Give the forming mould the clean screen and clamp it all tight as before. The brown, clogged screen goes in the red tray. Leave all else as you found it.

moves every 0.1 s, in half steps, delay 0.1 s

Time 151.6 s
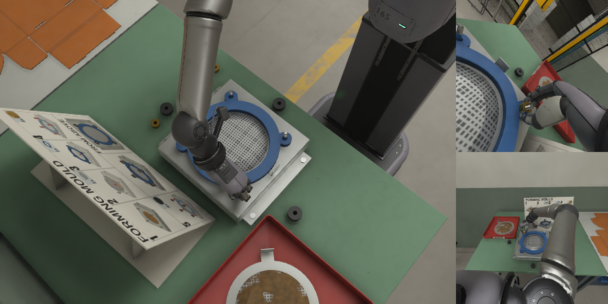C567 R496731327500600500573500431015t513525604i520553605m505552605r491536546e495651403

Rt502513496i498492498m499494498
hold
hold
hold
hold
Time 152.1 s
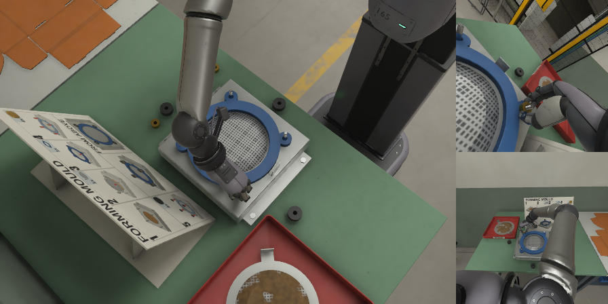C567 R496731327500600500573500431015t514525604i520553606m504551605r491536546e495651403

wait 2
Rt500507498i500496499m500498499
R503498500500498500500t499500500i500499500m500499500
R503498500500496500500t500498500i500502500m500502500
R503498500500494500500t500497500i499503500m500503500
R503488500t500497500i500504500m500504500
R503478500t500493500i500509500m500509500r500499502
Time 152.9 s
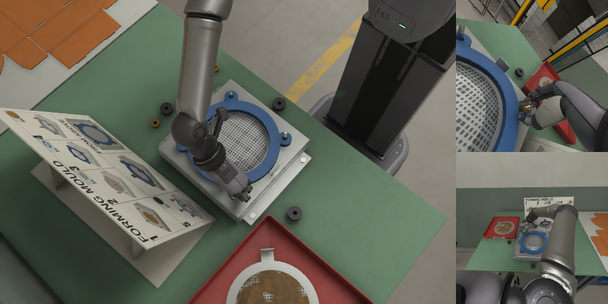C567 R496731327500600500574500433019t514522604i520555606m504553605r491536546e495652403

R503464500t500486500i500515499m500516500r501498505
R503456502t499489500r501498505
R498444513m501509500r501499505
R488436531t499497500i500502500m501503500r500500504
R471444563r500500504
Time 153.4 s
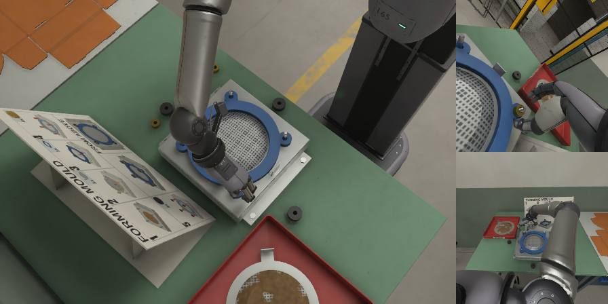C567 R496725327500600500575500434048t513510604i520570605m505570605r492534552e495648404

R455462593
R442478618500502500500
R435490631
R435494635
R436498636
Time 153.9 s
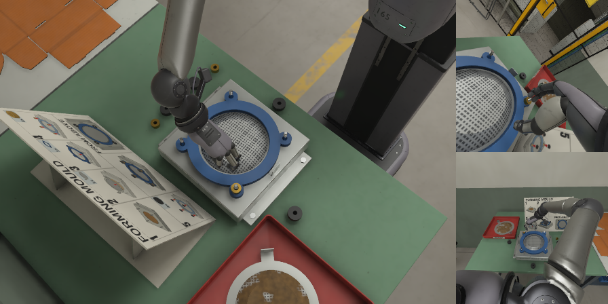C567 R487717344500600500574500433050t512508604i520570605m505570605r492534556e491642420

R436498636502502501500
R436500636
R436504636
R437514632
R442542621500502500500
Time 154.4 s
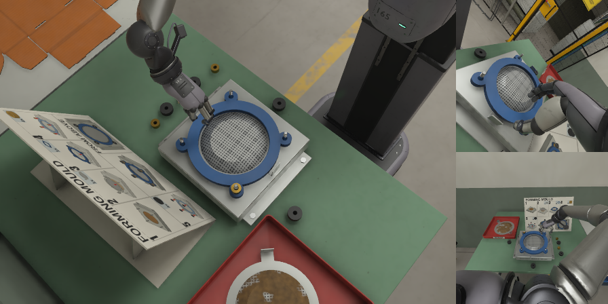C567 R474717370499600500573500432050t512508604i520570605m505570605r492534556e490642441

R449572604
R461598580
R473610557
R482604539
R490588525
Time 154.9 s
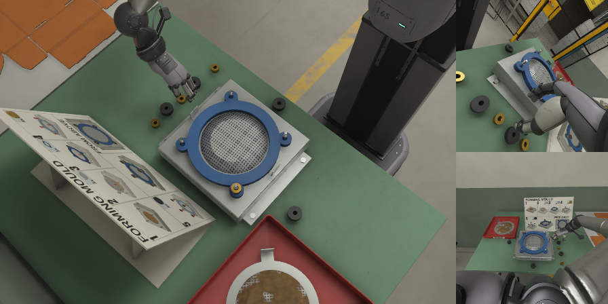C567 R464731390500600499573500432050t512508604i520570605m505570605r492534556e489650450

R494558515
hold
hold
hold
hold
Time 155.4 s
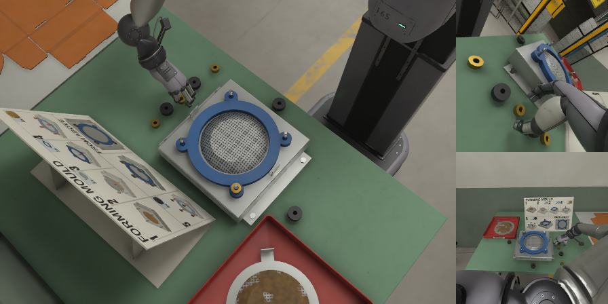C567 R463742393500600500573500432050t512508604i520570605m505570605r492534556e488656447

hold
R503518500t500509500i500491500m500491500
R506534499t500512500i500488500m500488500
R506536499t500512500i500488500m500488500
Rt500511500i500488500m500487500
Rt500510500i500495500m500494500
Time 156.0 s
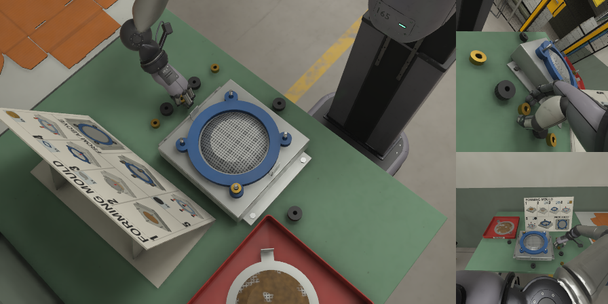C567 R463747393500600500573500432027t513519605i520558605m505558606r492534556e488658446

Rt500503500i500495500m500494500
Ri500499499m500498499
Rt501505498i500496499m500495498r500500499
R500500500t501512496i499494498m499494497r500500497
R500498500t501514495m499493497
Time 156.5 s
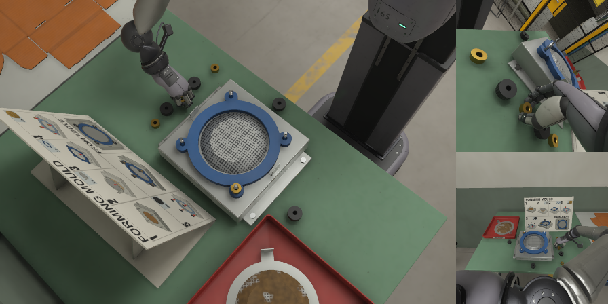C567 R463747393500600500573500432017t513523605i520553605m506553605r492534555e488658445

R501486498t501514496i499493498m499492497
R503470500r500500498
R507446497r500500498e506476526
R511424495r500500498e509466533
R522402489501500498500e515456542
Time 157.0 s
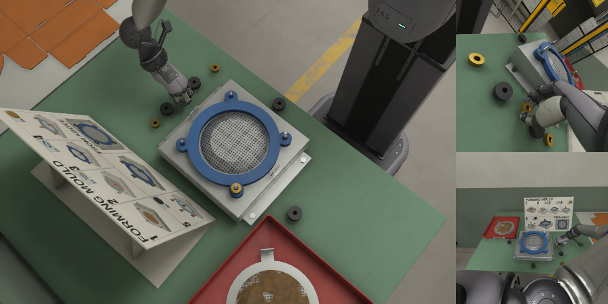C567 R463743393500600500573500432015t512525604i520552605m504552605r492534551e488656447

R535386481r500500498e518452547
R557384467
R578392455
R599420442r500501498
R615448434
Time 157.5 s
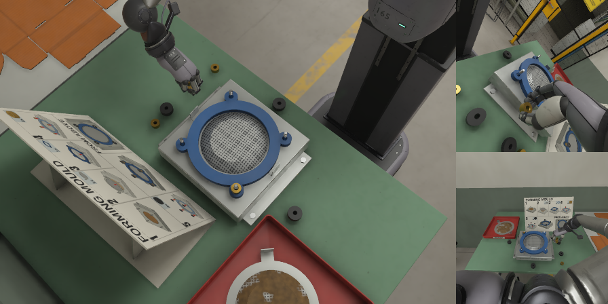C567 R472723388500600500573500431015t512525604i520552605m504551605r492534549e491648455

R625474429500500500500
R629488427
R632494426r500501499
R633498425
R633498425
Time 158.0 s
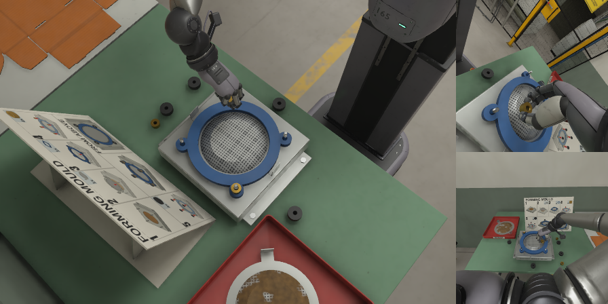C567 R495718374499600500573501431015t512525604i520552605m504551605r492535547e492640452

R632500424
R625504429
R612512437
R588524452
R560534466
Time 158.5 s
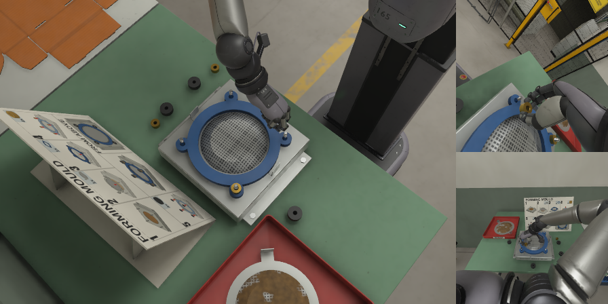C567 R519719360499600501573501431015t512525604i520552605m504551605r492536547e493633436

R533528481
R516518491
hold
hold
hold
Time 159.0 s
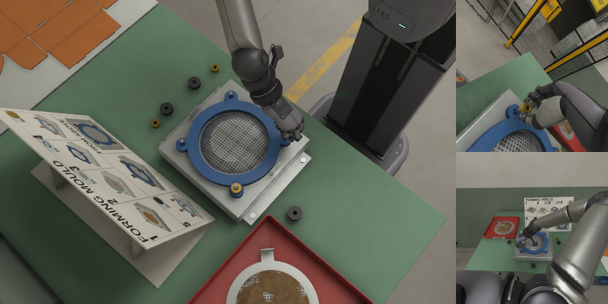C567 R524723357500600500573500431015t512525604i520552605m504551605r492536547e493633428

hold
R504502498
R504504498
R504508498
R501510498
R501516498
R503524500
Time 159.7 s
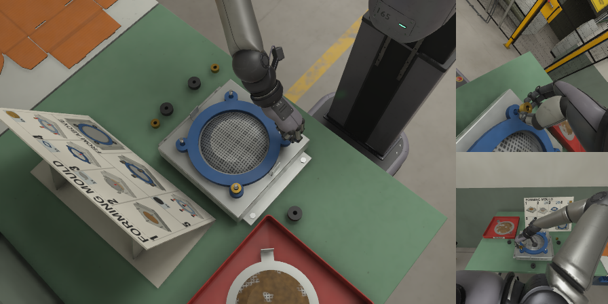C567 R524724357500600500573500431015t512525604i520552605m504551605r492536547e493634427

R503528500
R503528500
R503524500t500513496i498493498m501494498r499501500
R503518500
R501512498
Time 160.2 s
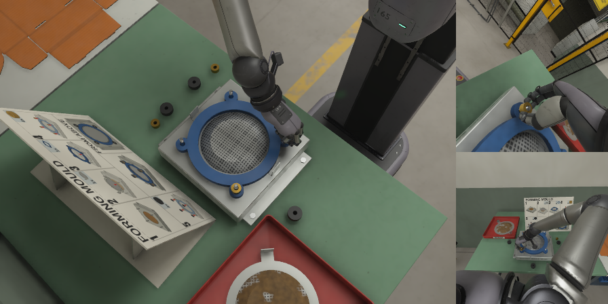C567 R524729357500600500573500431015t512524604i520552605m505551605r492536547e492637425

hold
hold
hold
hold
hold
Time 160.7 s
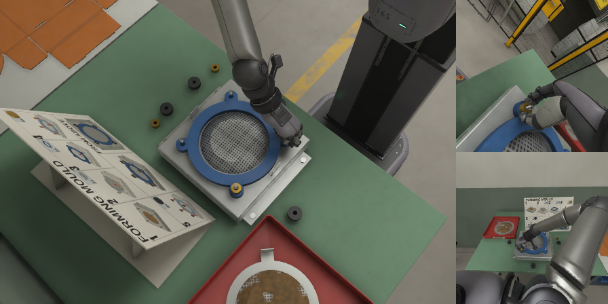C567 R524731357500600500573500431015t511524604i519552605m506552606r491537547e492638424

hold
hold
Rt502513496
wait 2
Rt501507499i500497499m500497499
R501500498500498500500t499500500i500499500m500501500
R501500498500496500500t500499500i500502500m500502500
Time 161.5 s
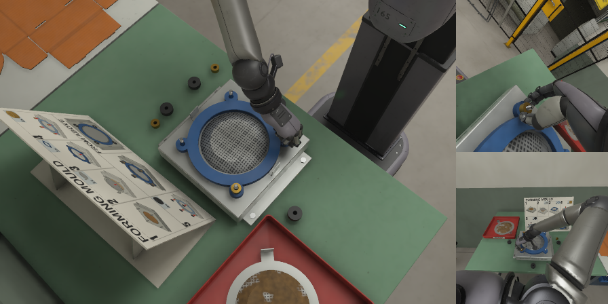C567 R524731357500600500573500431016t512524604i520552605m506552606r491537547e492638424

R501498498500494500500t500498500i500503500m500503500
R503490500t500497500i500504500m500504500
R503478500t500492500i500509500m500510500r500499502
R503466500t500486500i500515500m500516500r500499504
R500456500t501489500m500513500r500499504
